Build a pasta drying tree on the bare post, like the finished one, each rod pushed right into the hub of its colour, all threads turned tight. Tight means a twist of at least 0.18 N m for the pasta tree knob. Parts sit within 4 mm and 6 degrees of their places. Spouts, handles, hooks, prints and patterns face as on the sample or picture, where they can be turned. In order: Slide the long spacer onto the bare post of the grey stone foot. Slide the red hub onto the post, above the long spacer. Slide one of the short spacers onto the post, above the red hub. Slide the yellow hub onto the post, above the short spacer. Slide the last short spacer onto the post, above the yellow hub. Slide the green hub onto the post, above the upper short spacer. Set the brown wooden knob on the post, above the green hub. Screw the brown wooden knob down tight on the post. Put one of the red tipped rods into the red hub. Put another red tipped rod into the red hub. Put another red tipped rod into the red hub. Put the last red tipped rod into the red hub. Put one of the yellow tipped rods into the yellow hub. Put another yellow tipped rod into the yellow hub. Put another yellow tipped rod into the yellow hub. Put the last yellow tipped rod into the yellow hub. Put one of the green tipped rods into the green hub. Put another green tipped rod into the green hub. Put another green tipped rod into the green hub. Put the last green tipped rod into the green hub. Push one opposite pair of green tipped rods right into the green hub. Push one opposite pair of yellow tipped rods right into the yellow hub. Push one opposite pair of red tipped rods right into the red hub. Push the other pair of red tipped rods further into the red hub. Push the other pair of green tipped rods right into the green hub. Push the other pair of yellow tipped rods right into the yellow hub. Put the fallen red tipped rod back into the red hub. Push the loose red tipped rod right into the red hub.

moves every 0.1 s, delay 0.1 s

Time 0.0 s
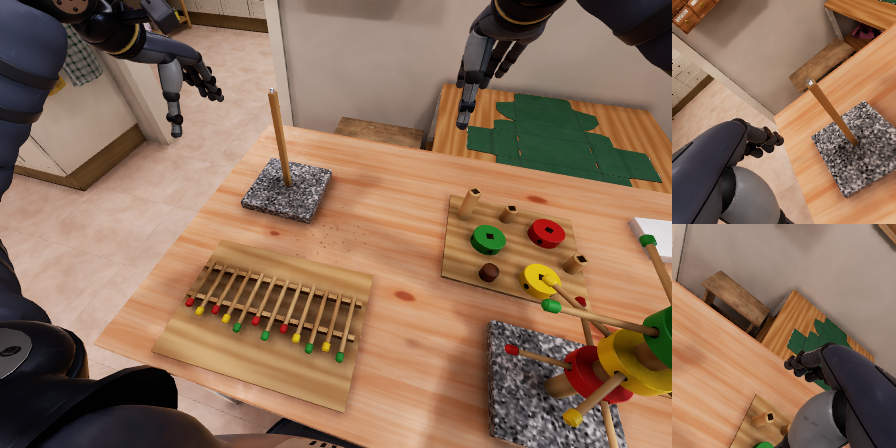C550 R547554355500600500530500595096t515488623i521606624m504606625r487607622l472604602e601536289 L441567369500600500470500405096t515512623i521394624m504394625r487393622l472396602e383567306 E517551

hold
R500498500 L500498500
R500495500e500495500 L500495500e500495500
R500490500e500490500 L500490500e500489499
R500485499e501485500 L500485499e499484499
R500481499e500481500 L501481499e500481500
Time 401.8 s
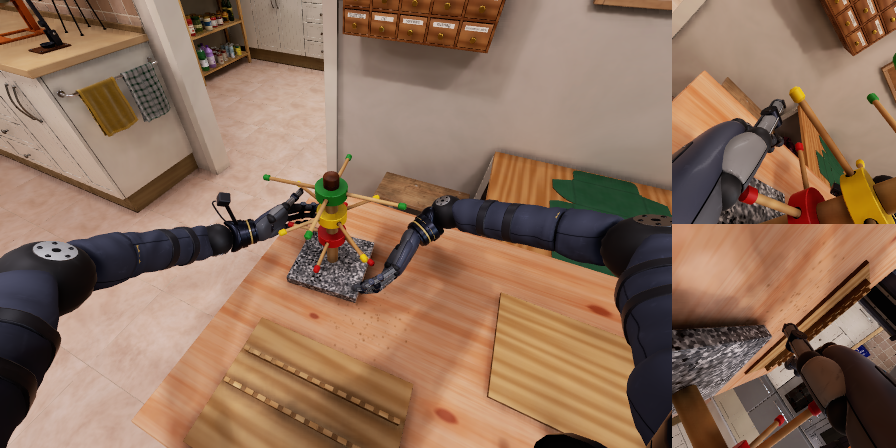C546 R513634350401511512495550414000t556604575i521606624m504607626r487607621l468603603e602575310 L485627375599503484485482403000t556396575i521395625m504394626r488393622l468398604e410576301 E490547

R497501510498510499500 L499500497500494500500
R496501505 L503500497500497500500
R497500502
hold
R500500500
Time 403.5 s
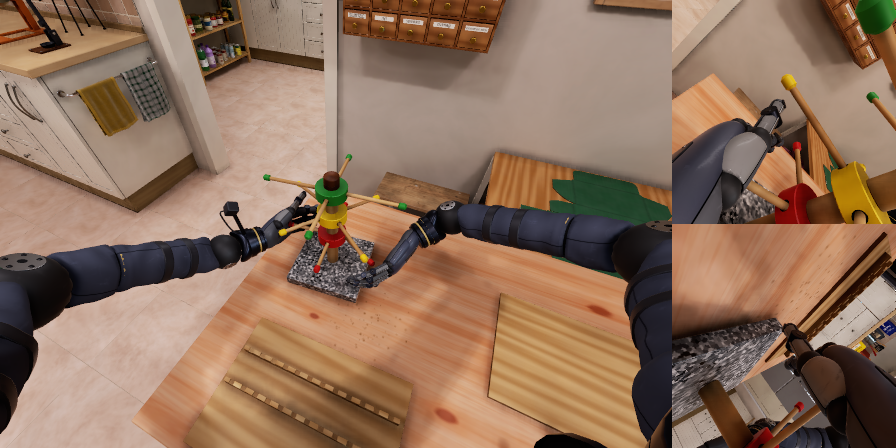C546 R512635355404513526483548414000t556604575i521606624m504607626r487607621l468603603e604576309 L490627373600503495495482402000t556396575i521395625m504394626r488393622l468398604e405578298 E490547

L504500498
hold
hold
L504500499501502500500
L504500500501505500500
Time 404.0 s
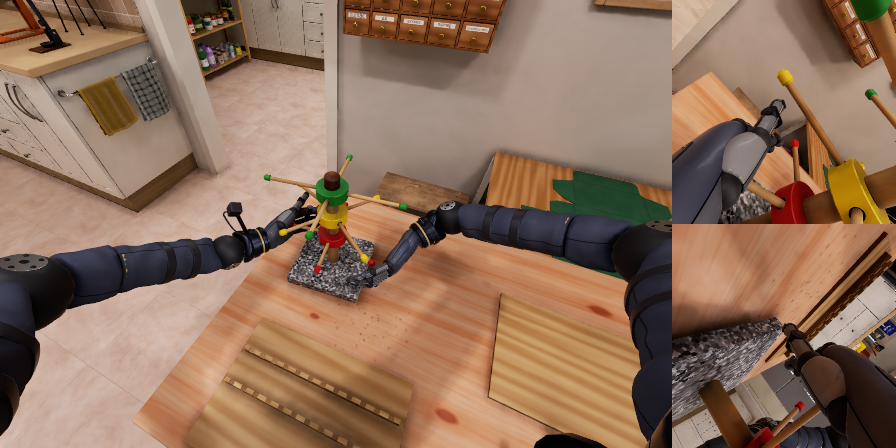C546 R512635354404513526483548414000t556604575i521606624m504607626r487607621l468603603e604576309 L491627373600504495495482402000t556396575i521395625m504394626r488393622l468398604e405578298 E490547

L504500500500506500500
L504499501500506500500
L504499501500506500500
L503499501500506500500
L502500501500506500500
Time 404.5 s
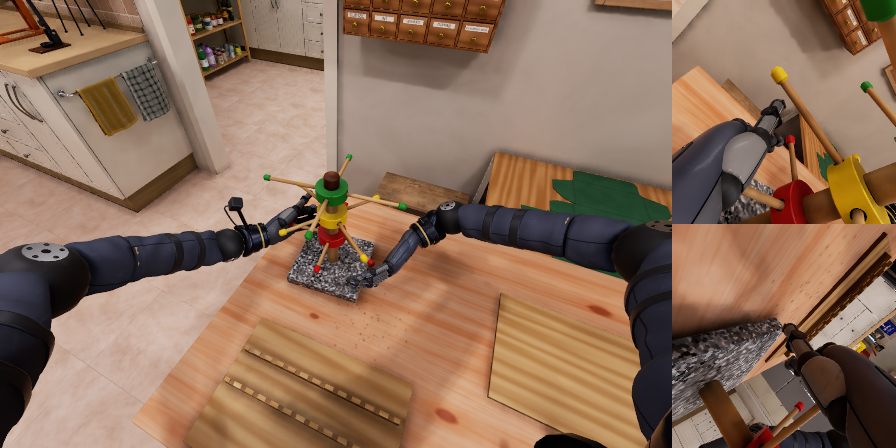C546 R512635355404513526483548414000t556604575i521606624m504607626r487607621l468603603e604576309 L492627373599504484485483403000t556396575i521395625m504394626r488393622l468398604e410576301 E490547

L502500501500506501500
L498500502500504501500
L495499503
L491500504
L491500504
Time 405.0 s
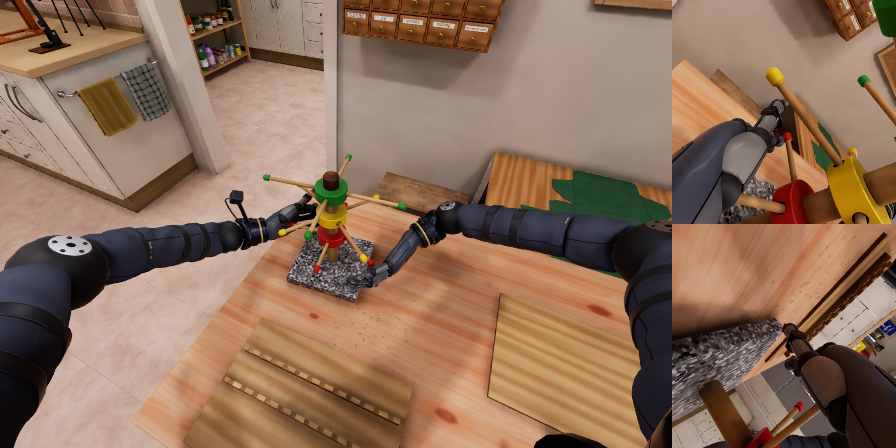C546 R512635355404513526483548414000t556604575i521606624m504607626r487607621l468603603e604576309 L492627374597505476477483404000t556396575i521395625m504394626r488393622l468398604e415576303 E490547

L494500503
hold
hold
hold
R504499497501503501500 L492503499500496499500
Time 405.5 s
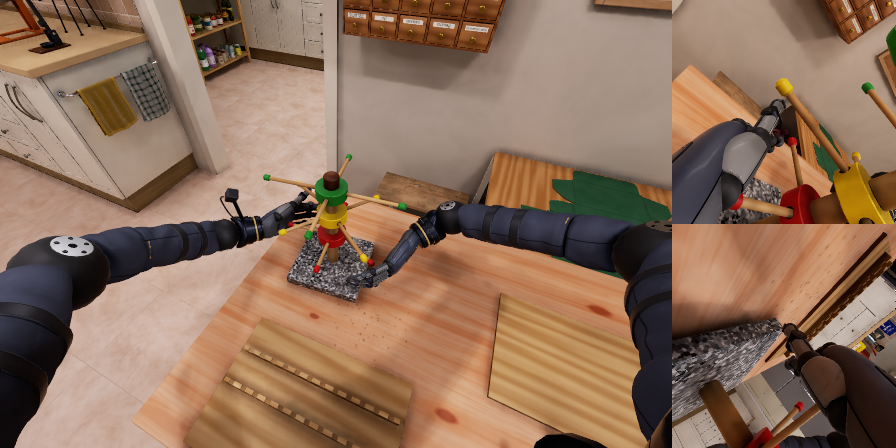C546 R512635355404513526483548414000t556604575i521606624m504607626r487607621l468603603e604576309 L489627375597505476477483404000t556396575i521395625m504394626r488393622l468398604e415576303 E490547

R508498494502507502500 L485505499500492498500
R503498494502510503500 L484502498500489499500
R495498496502511504500 L489497498500488500500
R493499500502508503500 L496496498500491500500
R495500503 L503498498
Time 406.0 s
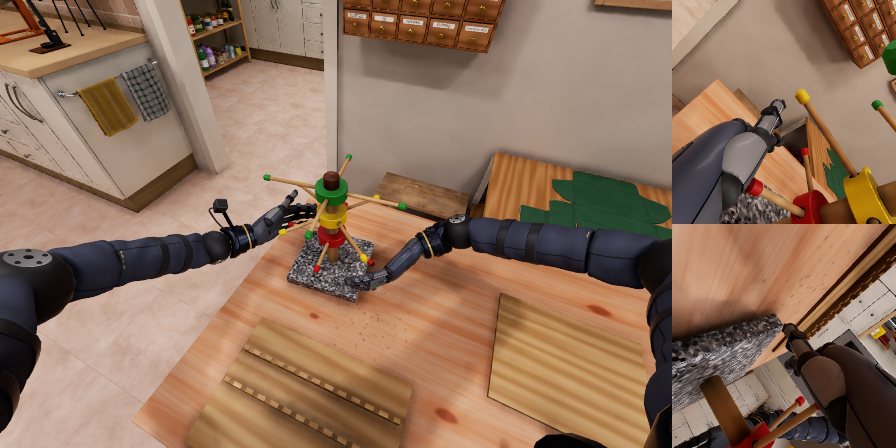C546 R512634353409507541468549419000t556604575i521606624m504607626r487607621l468603603e610577303 L483627375600503493494483402000t556396575i521395625m504394626r488393622l468398604e406577299 E490547

R497499503 L505500499
hold
hold
hold
L501499499
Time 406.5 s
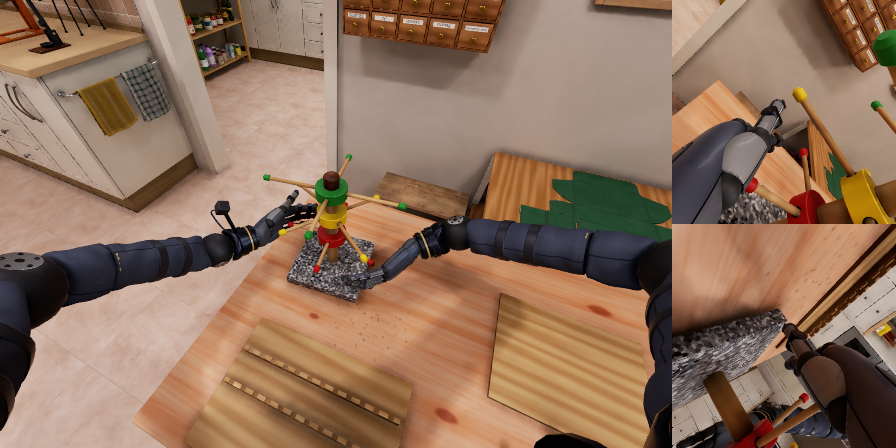C546 R511634354409507542467550420000t556604575i521606624m504607626r487607621l468603603e610577303 L485627375600503494495483402000t556396575i521395625m504394626r488393622l468398604e404577298 E490547

L504500499
L506500498
L508500497
L508499497
L508499497
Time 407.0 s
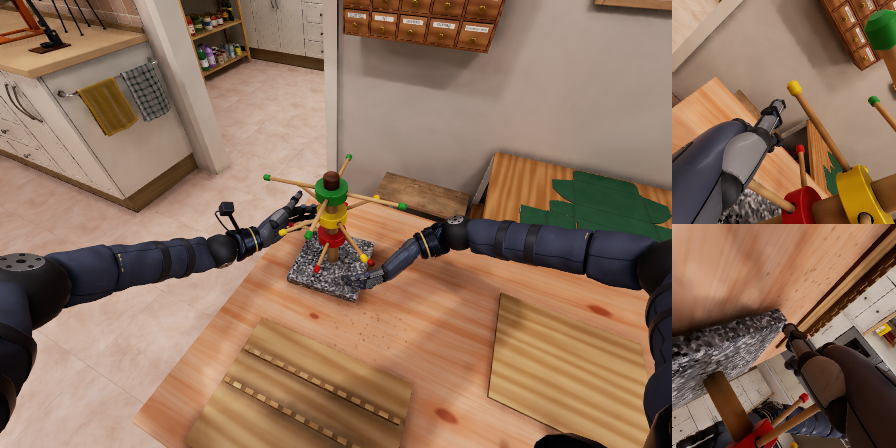C546 R511634354409507542467550420000t556604575i521606624m504607626r487607621l468603603e610577303 L487627374600503494495483402000t556396575i521395625m504394626r488393622l468398604e404578298 E490547

L508500497
L508500497
L506500498
L504500499
hold
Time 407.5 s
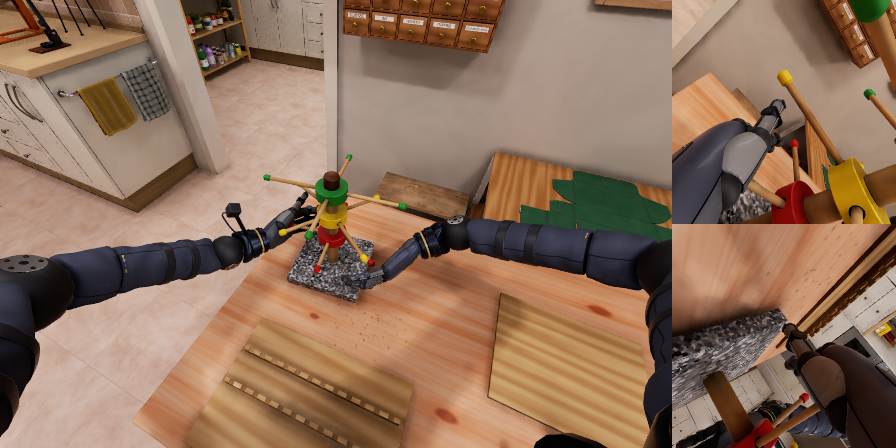C546 R511634354409507542467550420000t556604575i521606624m504607626r487607621l468603603e610577303 L491627373600503494495483402000t556396575i521395625m504394626r488393622l468398604e405579298 E490547

hold
L503500499500502500500
L503500500500505500500
L504499500500506500500
L504499500500506500500
L503499501500506500500
